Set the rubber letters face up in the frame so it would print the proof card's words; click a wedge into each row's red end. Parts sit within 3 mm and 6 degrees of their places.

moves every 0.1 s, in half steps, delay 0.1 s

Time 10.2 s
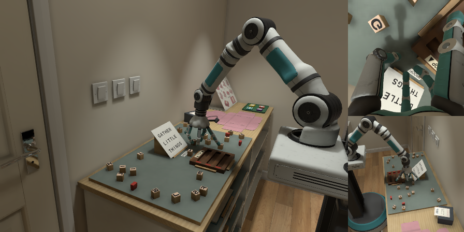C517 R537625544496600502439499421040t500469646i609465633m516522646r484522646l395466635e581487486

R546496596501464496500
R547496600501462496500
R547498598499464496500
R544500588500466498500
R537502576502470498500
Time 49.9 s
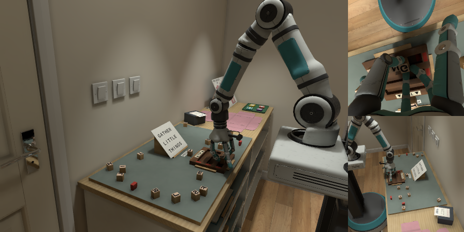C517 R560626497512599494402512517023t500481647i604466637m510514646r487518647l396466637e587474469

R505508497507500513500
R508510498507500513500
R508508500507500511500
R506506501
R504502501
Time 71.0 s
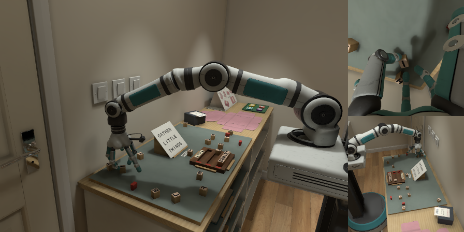C517 R447626477505600501413505452042t500471647i612464629m517523646r483523646l387464629e537526456

hold
hold
hold
R504496501
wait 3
R502510502t500505499m498498500r502498500
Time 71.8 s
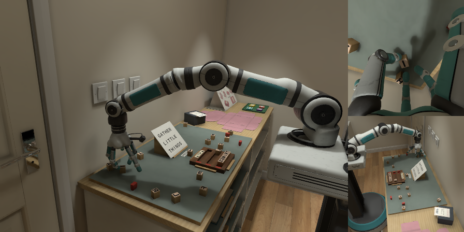C517 R448625478505600501413505452042t500471647i612464629m517523646r483523646l387464629e537525456

R502522502t500508499m496495500r504495500
R502522502t500511500m494492500r505492500
R502514502t500511500m493491500r506491500
Rt500502499i499500501m498498499r501498499l501500501
Ri497501503m500500499r501499499l503501503
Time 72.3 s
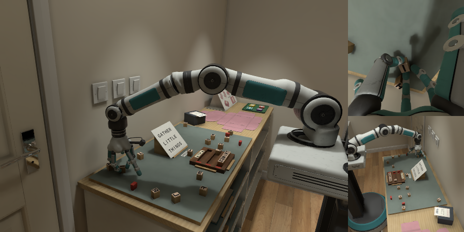C517 R448630478505600501413505452023t500481648i612464629m511515647r488517647l387464629e536528456

Rt500501498i495501504r500499498l505501504
R504496499t500504499i495502504m499498500r502496499l504501503
R504484499l503501502
R511472502500502500500i498501502l502501502
R536468506500510498500
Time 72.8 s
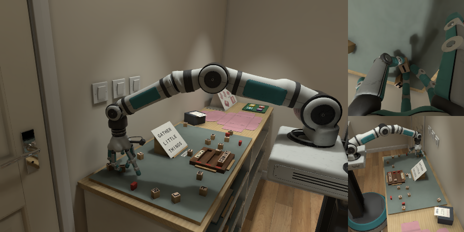C517 R448628478505600501413505452023t500481647i607466634m510514646r488518647l393465634e537527456

R568472511499518496500
R598478515499524496500
R617486519499528496500
R623490520497532495500
R623492520496532493500
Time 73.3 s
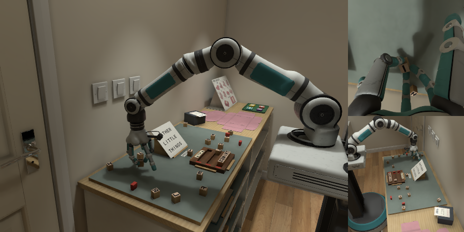C517 R470623481508600499405507470023t500481647i606466635m510514646r488518647l394465635e546506458

R622494522498530492500
R622492524498530492500
R621492526498528492500
R620492531501526494500
R619492537501524494500
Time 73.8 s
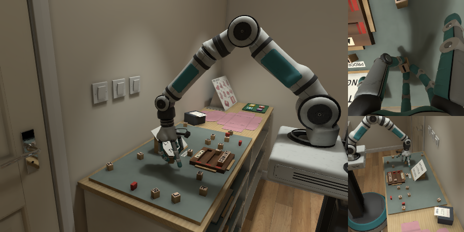C517 R503622488513599494401512498022t500481647i606466635m510514646r488518647l394466635e560489462

R616490542499520494500
R613490548499516494500
R611490555501514496500
R606492562501510496500
R601492568502506498500
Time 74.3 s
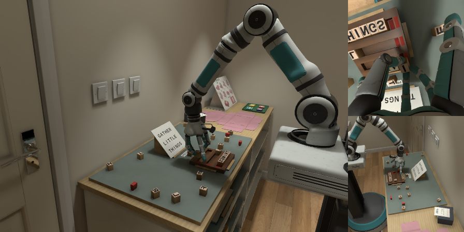C517 R534619501515599492402516515022t500481647i606466635m510514646r488518647l394466635e575479468

R597492566500506498500
R587496560
R563502545502502498500
R537506527
R517504511
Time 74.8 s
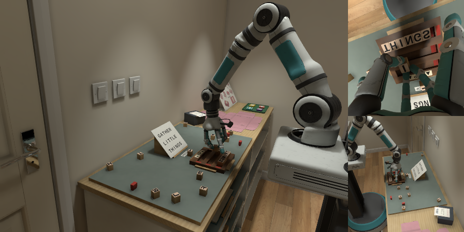C517 R556619516516598491403517519022t500481647i606466635m510514646r488518647l394466635e586476475

hold
hold
hold
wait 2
R500500500
hold
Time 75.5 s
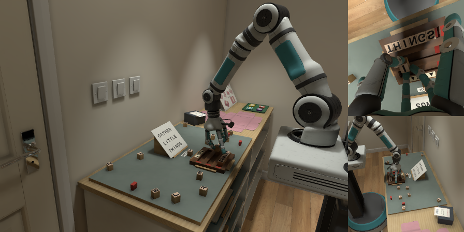C517 R557620516516598491403518519022t500481647i606466635m510514646r488518647l394466635e587477475

hold
hold
R504516499501500506500
R506530501504500509500
R506528501
